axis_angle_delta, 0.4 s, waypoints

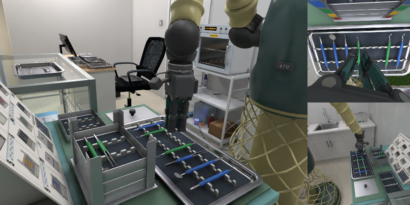R 693 -112 113, 1 0 -100, -51 -86 -1, 12. Camera 1109 223 375, -66 -67 -35, -72 69 3

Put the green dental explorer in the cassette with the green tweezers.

position: -1.5 0.4 -5.3; rotation: 0.01 0.03 1.00 18.4
